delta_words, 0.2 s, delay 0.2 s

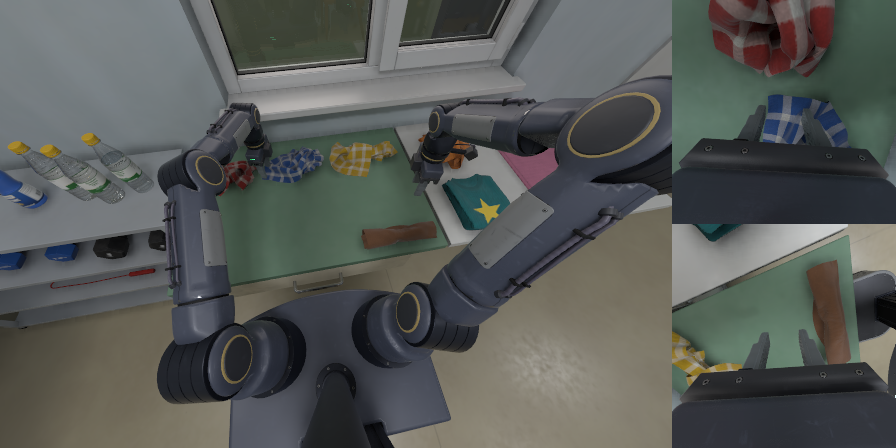R 250 540 442, 0 100 0, -9 0 -100, 40. L -268 639 603, 0 100 0, 7 0 100, 50. Base. Head -10 60. Camera 1432, 0 87 49, 100 0 0

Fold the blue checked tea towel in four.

R right 0 L right 1 down 16 tipaway 0 B500500500
